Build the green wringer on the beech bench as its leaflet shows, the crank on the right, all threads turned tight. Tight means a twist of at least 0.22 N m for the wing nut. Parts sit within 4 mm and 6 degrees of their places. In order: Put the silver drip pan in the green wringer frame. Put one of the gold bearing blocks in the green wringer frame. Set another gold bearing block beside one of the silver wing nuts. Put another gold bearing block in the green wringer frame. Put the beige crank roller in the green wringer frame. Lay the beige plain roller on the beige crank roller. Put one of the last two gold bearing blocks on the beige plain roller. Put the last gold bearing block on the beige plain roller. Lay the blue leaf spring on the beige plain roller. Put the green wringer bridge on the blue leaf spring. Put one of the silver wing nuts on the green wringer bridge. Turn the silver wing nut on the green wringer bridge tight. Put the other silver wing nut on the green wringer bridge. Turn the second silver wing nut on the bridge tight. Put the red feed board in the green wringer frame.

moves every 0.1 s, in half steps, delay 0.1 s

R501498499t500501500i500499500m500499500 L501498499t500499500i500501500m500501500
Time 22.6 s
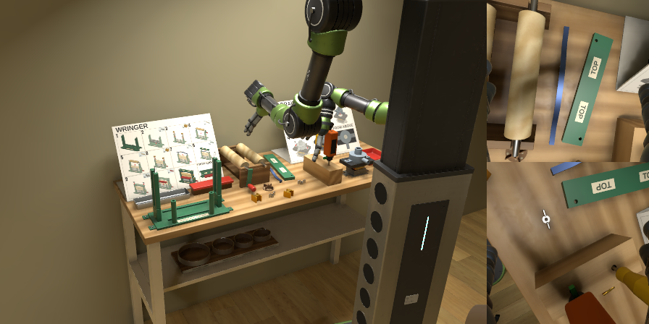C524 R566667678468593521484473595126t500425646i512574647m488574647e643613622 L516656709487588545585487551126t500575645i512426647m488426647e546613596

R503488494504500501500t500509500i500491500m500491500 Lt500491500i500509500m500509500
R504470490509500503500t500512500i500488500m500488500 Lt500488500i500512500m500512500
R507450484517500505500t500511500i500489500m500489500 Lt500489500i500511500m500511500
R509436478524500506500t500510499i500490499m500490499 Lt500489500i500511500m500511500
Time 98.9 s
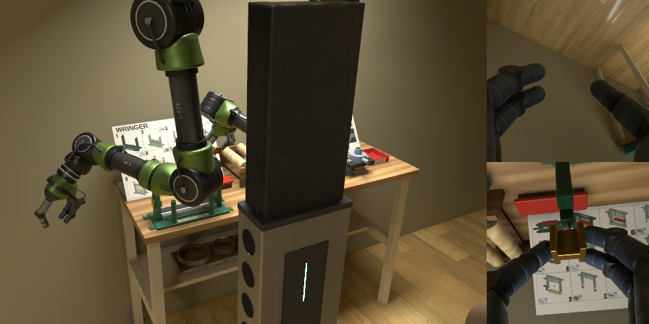C524 R474649623474586544412498452024t500480645i512521646m488521647e549617553 L366663519467594508446488417040t500529645i512472646m488472646e471616491

hold
R502504499
hold
hold
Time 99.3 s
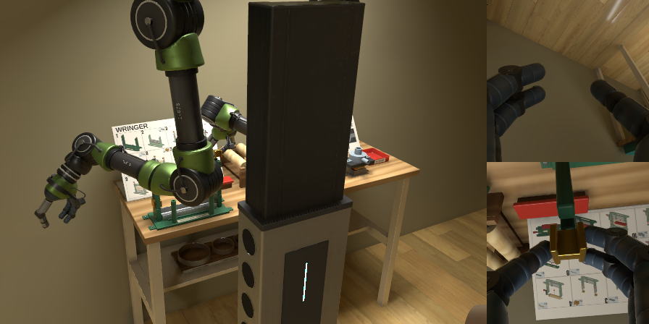C524 R474651623474586544412498452024t500480645i512521646m488521647e549617553 L366663519467594508446488417040t500529645i512472646m488472646e471616491

hold
R502500499493498497500
R502502499487496495500
R500506500487496495500
R500508500
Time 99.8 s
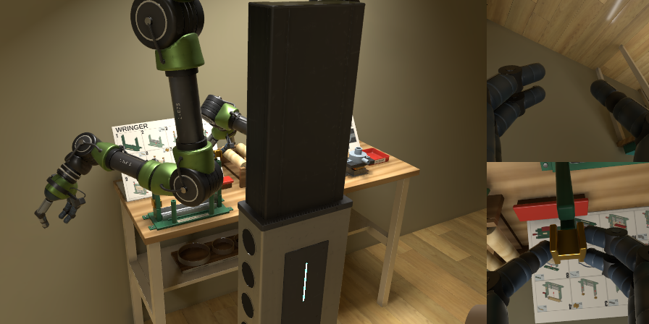C524 R474651622475588539413497451024t500480645i512521646m488521647e548617554 L366663519467594508446488417040t500529645i512472646m488472646e471616491

R502510499
R503512498
R503512498
R502510499
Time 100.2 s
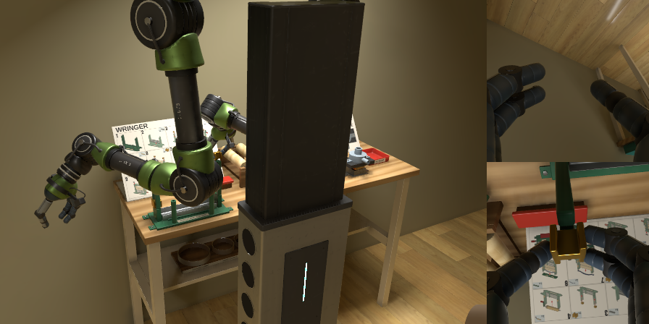C524 R474653623476590537413497450024t500480645i512521646m488521647e548617554 L366663519467594508446488417040t500529645i512472646m488472646e471616491

R502506499
hold
Rt500513496i500487495m500487495
hold
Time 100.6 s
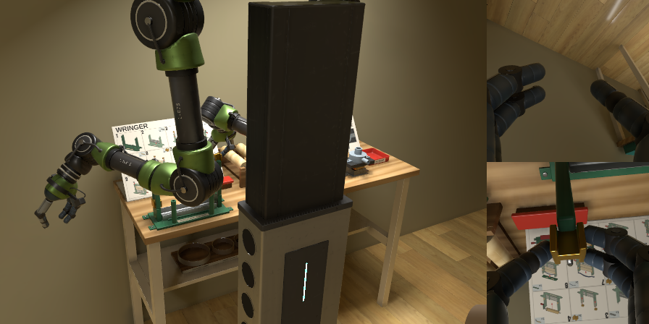C524 R474654623476590537413497450024t500480645i512521646m488521647e548617554 L366663519467594508446488417040t500529645i512472646m488472646e471616491

hold
R502512496t500512496i500490496m500489496
R504528495t500511497i500491497m500490497
R504550495507500503500t500510497i500492497m500491497
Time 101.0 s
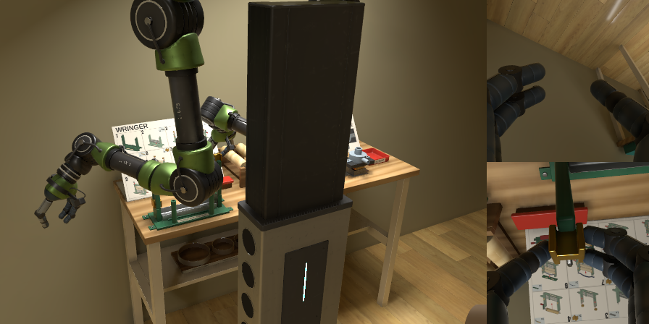C524 R473655623476590537413497450024t500479645i512521646m488520646e548617554 L366663519467594508446488417040t500529645i512472646m488472646e471616491

R504564495515500507500t500509497
R505584494519500509500m500492498
R505598494519500509500
R504602495513498508500t500508498i500493498m500493498
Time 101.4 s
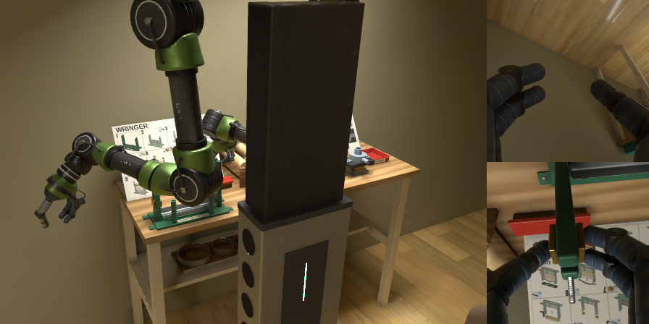C524 R474667622473586544413498450025t500479646i512521646m488520646e552617552 L366663519467594508446488417040t500529645i512472646m488472646e471616491

R505598497
R503584498
R503566498
R503546498
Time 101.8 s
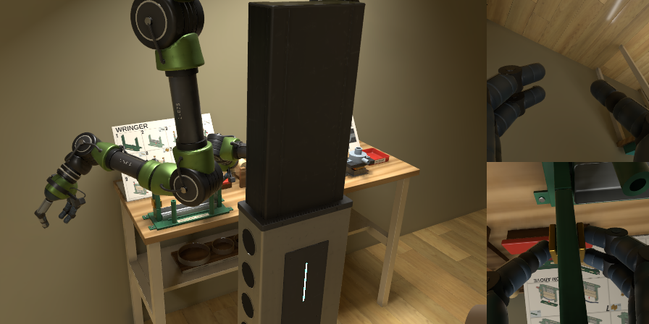C524 R474683622470583547414498450025t500479646i512521646m488520646e551617552 L366663519467594508446488417040t500529645i512472646m488472646e471616491

R503528498
hold
hold
hold
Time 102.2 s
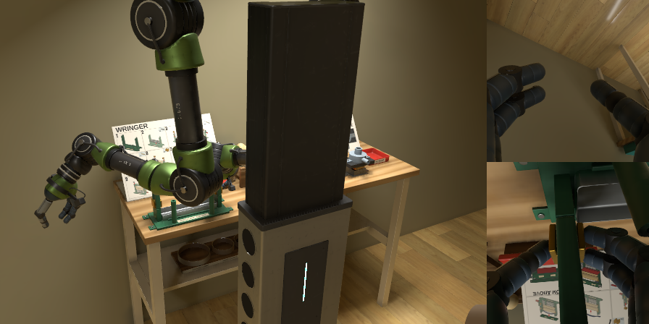C524 R474688622470583547414498449025t500479646i512521646m488520646e551617552 L366663519467594508446488417040t500529645i512472646m488472646e471616491

hold
Rt500504499i500496499m500496499
Rt500501500i500499500m500499500
Rt500498500i500502500m500502500
R502500499t500497500i500503500m500503500
Rt500496500i500504500m500504500
Rt500493500i500506500m500506500
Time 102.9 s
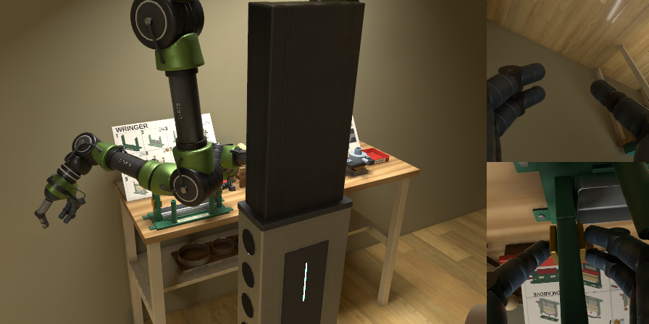C524 R474688622470583547414498449031t500475646i512524646m488523647e551617552 L366663519467594508446488417040t500529645i512472646m488472646e471616491

Ri500504500
hold
Rt500499499i500501500
hold
R505494497
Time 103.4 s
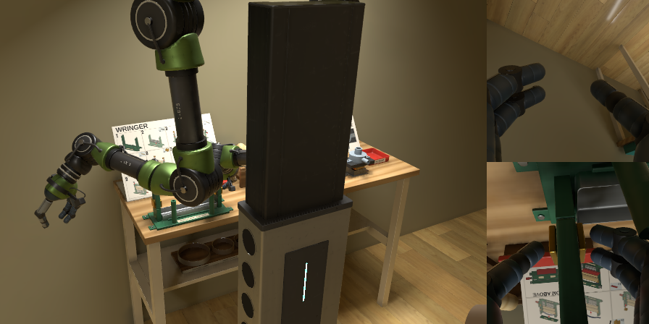C524 R474688622470583547414498449041t500470645i512528646m488528647e551617552 L366663519467594508446488417040t500529645i512472646m488472646e471616491

R507488493
R511476485
R516462477
R521444468
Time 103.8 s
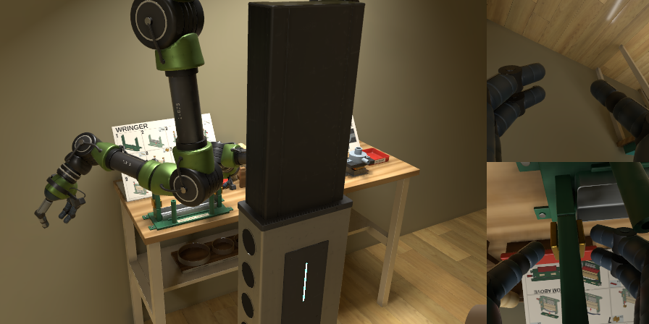C524 R475685620470583547414498449041t500470645i512528646m488528647e553618551 L366663519467594508446488417040t500529645i512472646m488472646e471616491

R526426457
R528408456t500492500i500509500m500509500
R524390461
R520378476499500498500
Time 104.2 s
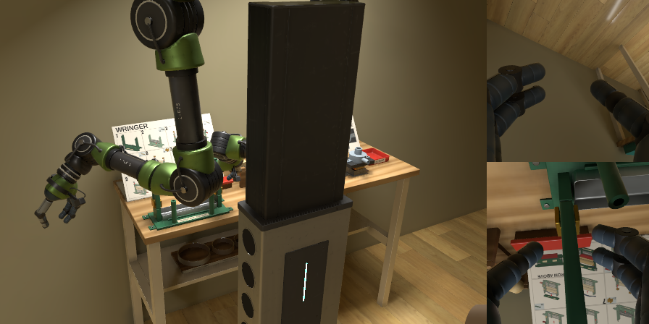C524 R479670614470583547414498449052t500465645i512534646m488534647e561617548 L366663519467594508446488417040t500529645i512472646m488472646e471616491

R515372490496502498500m500503500
R526380509492502496500
R550398526490502492500
R572428547486502490500
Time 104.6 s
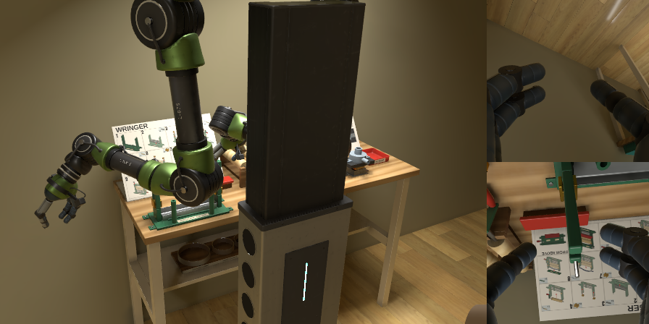C524 R483650614472585544413498450057t500463645i512537646m488537647e562617547 L366663519467594508446488417040t500529645i512472646m488472646e471616491

R586458567486502490500
R577480590483502490500
R557492609483500490500
R528496624482502488500
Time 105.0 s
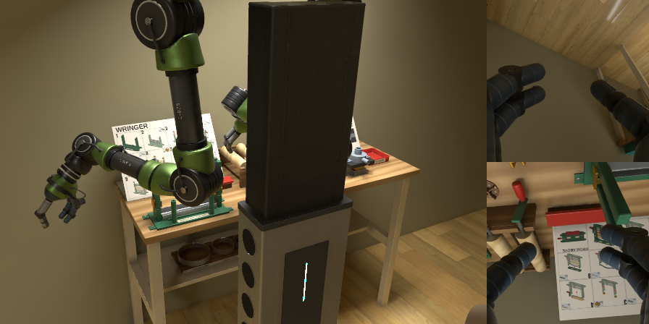C524 R496645627477591535413497451057t500462645i512537646m488537647e558617547 L366663519467594508446488417040t500529645i512472646m488472646e471616491

R506500630484502487500
R491498633482502485500
R483498634482502485500
R482496632482502488500
